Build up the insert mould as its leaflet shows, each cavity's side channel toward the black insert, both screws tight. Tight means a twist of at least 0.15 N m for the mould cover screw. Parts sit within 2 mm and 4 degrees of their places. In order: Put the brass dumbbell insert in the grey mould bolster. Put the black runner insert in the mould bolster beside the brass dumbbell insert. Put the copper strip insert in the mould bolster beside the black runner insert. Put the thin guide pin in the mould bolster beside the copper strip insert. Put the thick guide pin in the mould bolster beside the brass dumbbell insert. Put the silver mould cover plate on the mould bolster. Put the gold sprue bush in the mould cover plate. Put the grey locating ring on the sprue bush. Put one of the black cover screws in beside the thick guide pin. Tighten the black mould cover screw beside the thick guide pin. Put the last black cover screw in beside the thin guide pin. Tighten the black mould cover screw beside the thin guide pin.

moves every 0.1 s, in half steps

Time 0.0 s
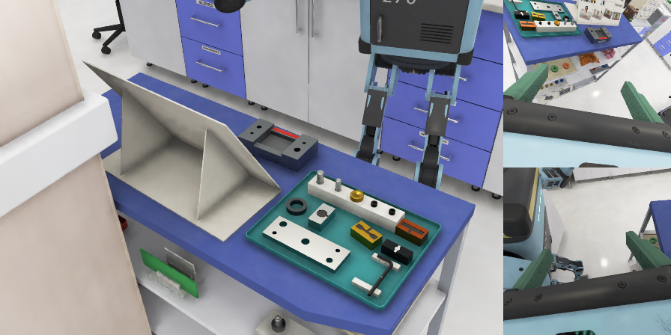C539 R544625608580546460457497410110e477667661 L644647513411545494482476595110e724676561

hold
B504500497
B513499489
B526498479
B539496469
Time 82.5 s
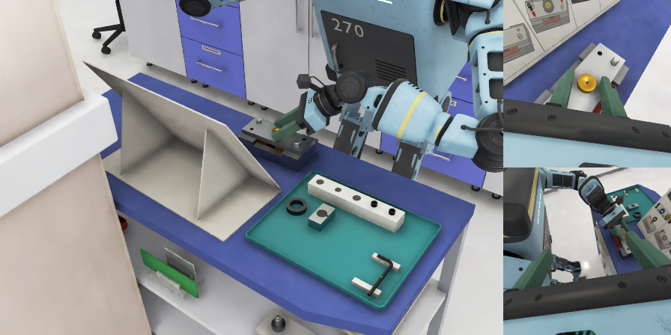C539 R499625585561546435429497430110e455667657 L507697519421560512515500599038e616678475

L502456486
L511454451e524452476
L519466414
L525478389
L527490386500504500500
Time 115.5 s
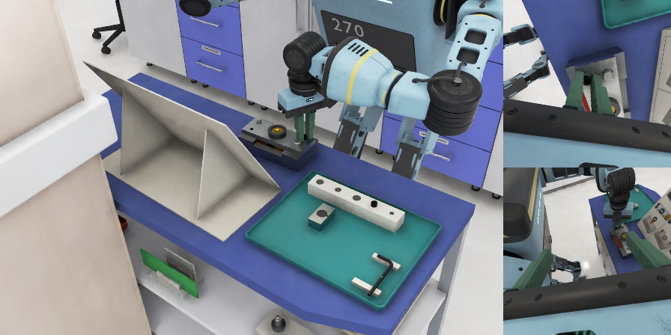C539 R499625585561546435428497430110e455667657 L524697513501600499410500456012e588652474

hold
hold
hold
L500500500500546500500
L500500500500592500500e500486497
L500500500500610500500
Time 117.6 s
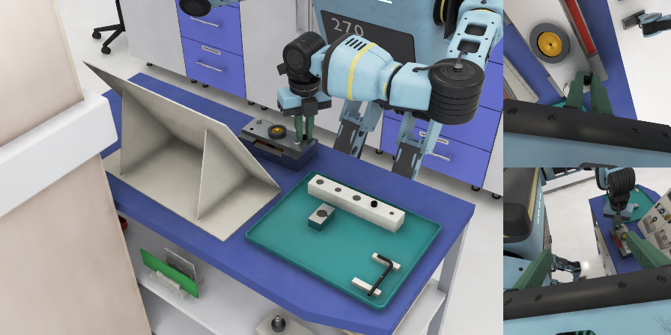C539 R499625585561546435428497430110e455667657 L523698514500600500599500517012e588645473

L501500493497610500500
L501500493497610500500
L500500494497610500500
L500500494497610500500
L500500494497612500500
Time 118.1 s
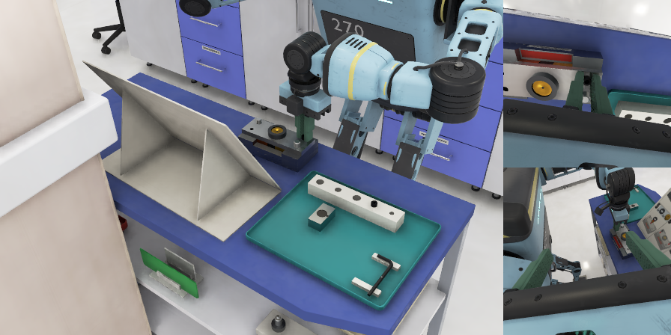C539 R499625585561546435429497430110e455667657 L524698514500600500565500424012e588644473

L500500494497610500500
L498500496497610500500
L498500496497602500515
L498500496497564500506
L498500496499524502500
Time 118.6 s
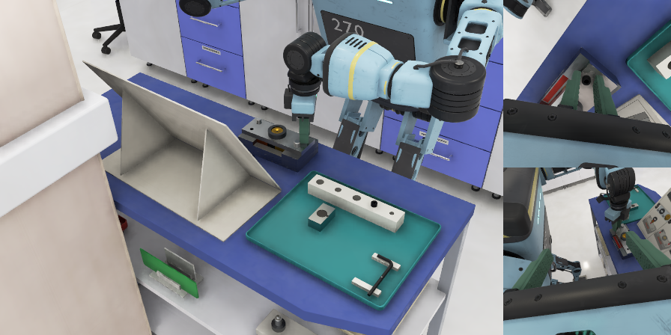C539 R499625585561546435428497430110e455667657 L524698513500600500482500402019e588643473

hold
hold
hold
L500500500500452500500
L500500500500406500500e497496500
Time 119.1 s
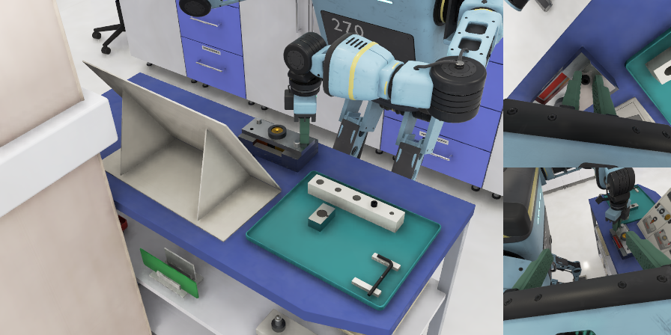C539 R499625585561546435428497430110e455667657 L524698513500600499503499400018e589644473

L499500502501390498500
L500500500501388498500
L500500500500386500500
L500500500500388500500
L500500500502388501500
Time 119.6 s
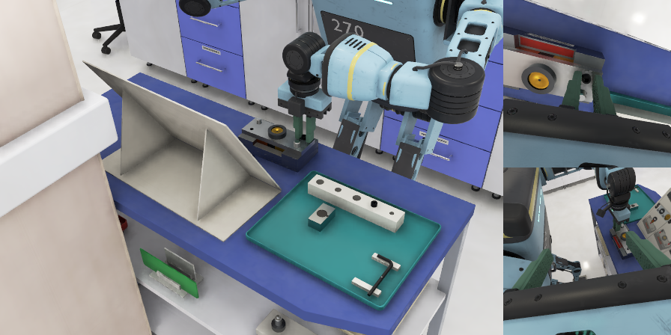C539 R499625585561546435428497430110e454667657 L524698513501600500588499452018e588644473

L500500500502388501500
L500500500500388500500e500500500
L500500500500388500500
L500500500500388500500
L500500500500386500500
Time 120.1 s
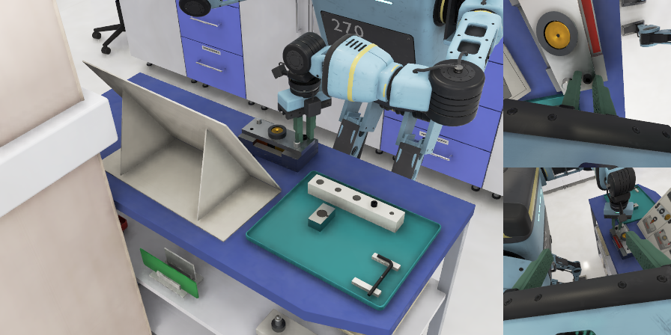C539 R499625585561546435428497430110e454667657 L524698513501600500585500553018e588646473

L500500500500388500500
L500500500502388501500
L500500500502388501500e502500501
L500500500500388500500
L500500500500388500500
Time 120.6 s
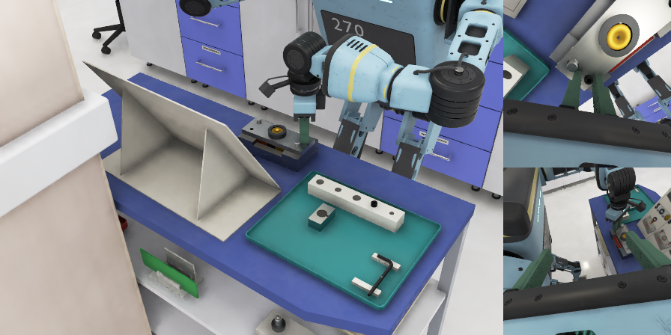C539 R499625585561546435428497430110e455667657 L524698513500600500497500600018e588647473

L502502501500388500500
L500500500500386500500
L499500502500388500500
L499500502500388500500
L500500500500388500500e500502500
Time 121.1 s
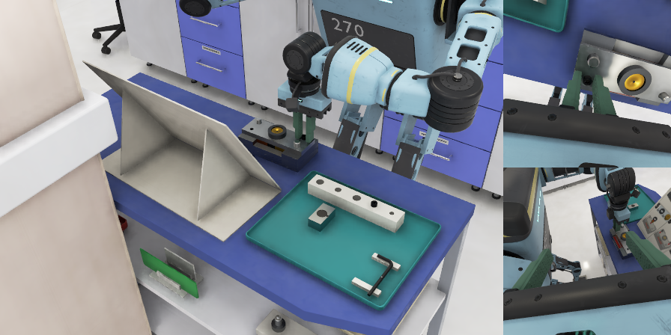C539 R499625585561546435428497430110e455667657 L524698514500600499412501547018e588650473

L500500500502386501500
L500500500502386501500
L500500500500388500500
L500500500500396500482
L500500500500432500500
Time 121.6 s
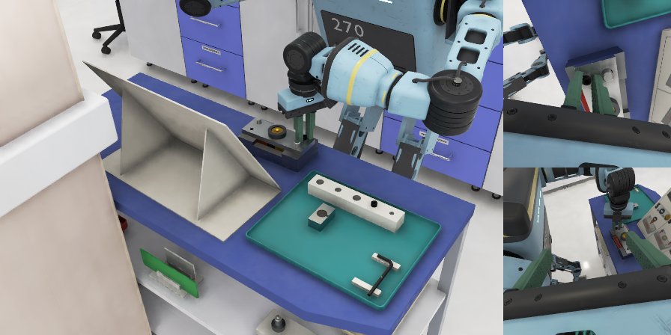C539 R499625585561546435428497430110e455667657 L524698513500600499412500452012e588652474

hold
hold
hold
hold
L498500499500546500500
L498500499500592500500
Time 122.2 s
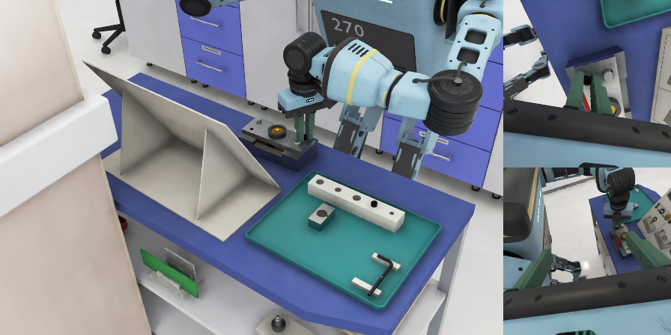C539 R499625585561546435428497430110e455667657 L524698513500600499405500470012e588652474

L500500500500608500500
L500500500498610499500
L500500500498612499500e500484497
L500500500498612499500
L501500498500612500500
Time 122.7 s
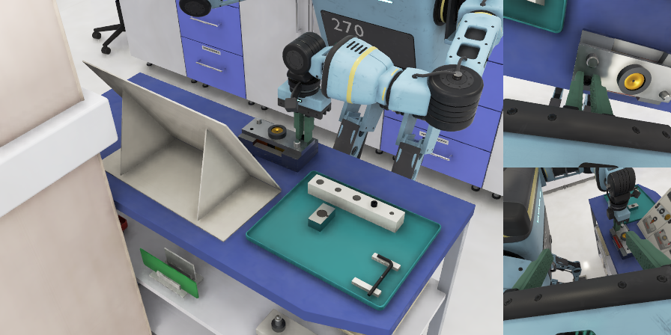C539 R499625585561546435428497430110e455667657 L523698514500600500425500566012e588649473

L501500498500610500500
L501500498498610499500
L501500498498610499500
L503500497497612500500
L503500497497612500500
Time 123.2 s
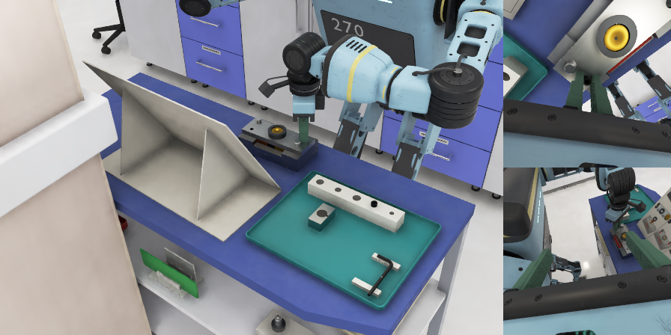C539 R499625585561546435428497430110e455667657 L523698514500600500518500598012e588647473

L503500497498610499500
L503500497498610499500
L503500497498612499500
L502500494498612499500
L502500494497610500500
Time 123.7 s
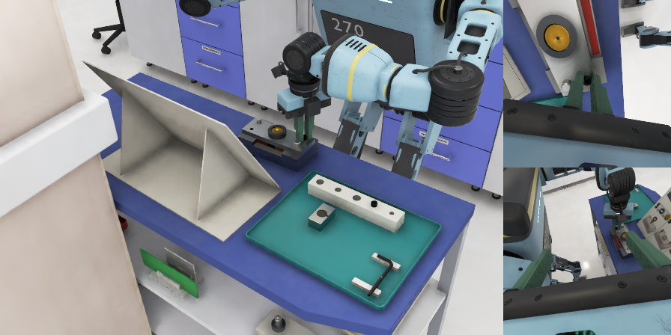C539 R499625585561546435428497430110e455667657 L523698514500600500594500534012e588646473

L502500494497610500500
L502500494497610500500
L500500494498610499500
L500500494497610500500
L500500494497612500500e503486497
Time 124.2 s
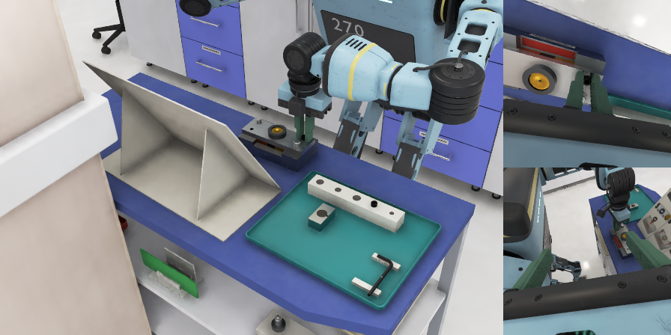C539 R499625585561546435428497430110e455667657 L524698514500600500578500437012e588645473

L500500494497612500500
L500500494497610500500
L498500496497612500500
L503500497498604499500
L503500497498566499500
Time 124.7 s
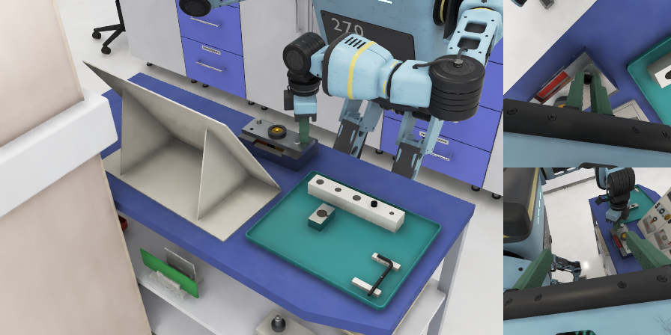C539 R499625585561546435428497430110e455667657 L523698514500600500492500400011e588643473

hold
hold
hold
L500500500500500500500
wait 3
L500500500500500500514
L500500500500500500506
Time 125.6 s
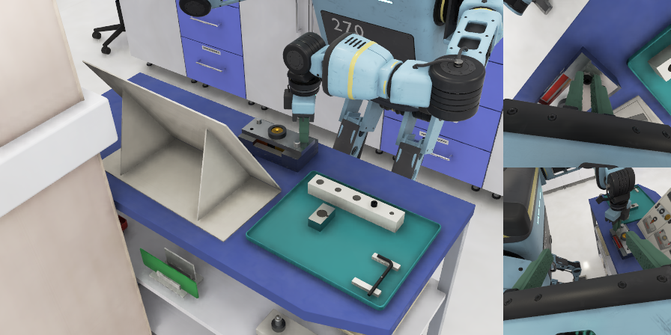C539 R499625585561546435428497430110e455667657 L524698514500600500488500401020e588643473

hold
hold
hold
hold
L504478493
L510458482500496500500
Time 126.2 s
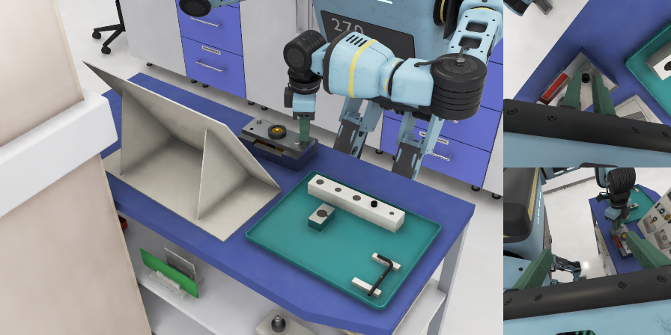C539 R499625585561546435428497430110e455667657 L524695513500600500488500401017e589642472

L519460463500476500500
L528476453500452500500
L528486450500436500500
L523492459500430500500
L520496465500428500500
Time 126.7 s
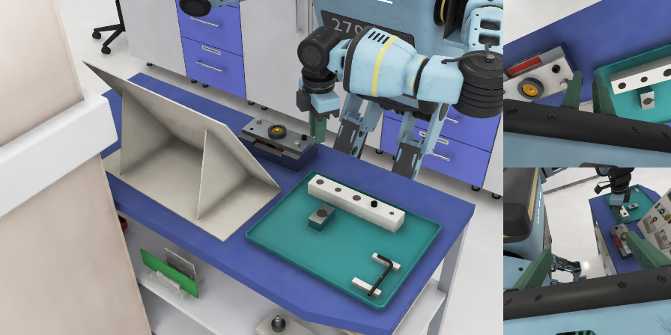C539 R499625585561546435428497430110e455667657 L531689502500600500538500407017e598639468

L520496465500428500504
L520496465500430500500e531492492
L521498463500428500500e531490492
L521500463500428500500
L520500465500430500500
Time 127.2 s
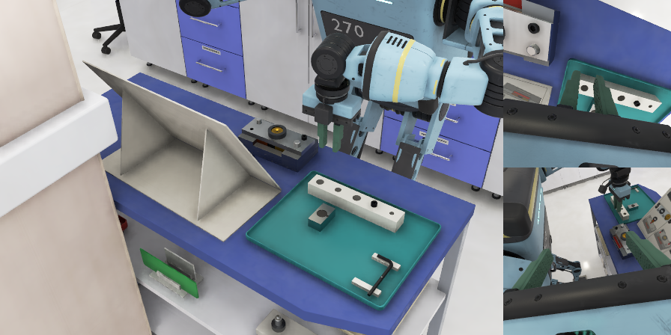C539 R499625585561546435428497430110e455667657 L536689492500600499587499451021e607638466

L520498465500428500500
L520500465500428500500
L520500465500428500500
L521500463500428500500
L521500463500428500500
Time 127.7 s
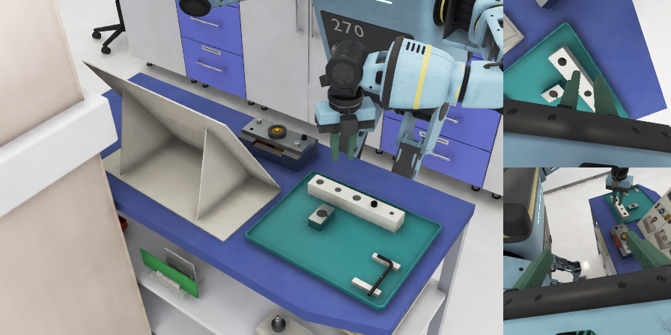C539 R499625585561546435428497430110e455667657 L542689482501600499599500517021e615639465

L520500465500428500500e525494498
L520502465498428499500e525492498
L520502465500428500500
L521502463500428500500
L521502463500428500500
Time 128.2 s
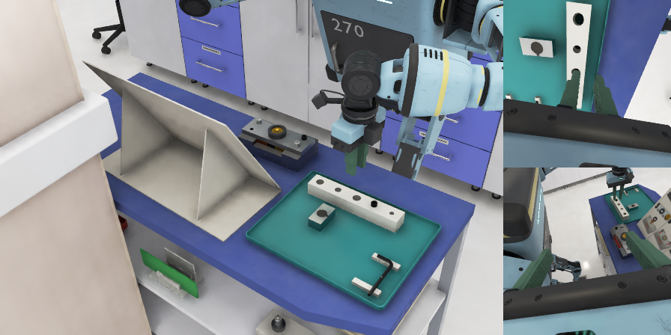C539 R499625585561546435428497430110e455667657 L548689473501600500566499575021e622638465

L521504463500428500500
L520506465500430500500
L521508463500430500500
L521510463500432500500e523498501
L520520467500448500500
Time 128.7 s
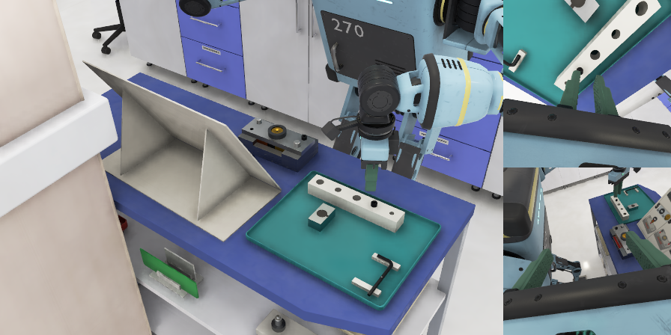C539 R499625585561546435428497430110e455667657 L553691463501600501509499600021e629639465

L516528472498468499500
L512524484498484499500
hold
hold
hold
hold
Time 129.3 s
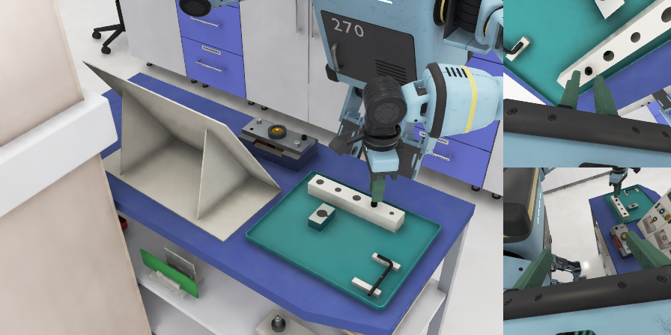C539 R499625585561546435428497430110e455667657 L555695460502600500498500600021e631640465

L499518504502502501500
L498534506
L500536503503500500500
L500526500
L502516501
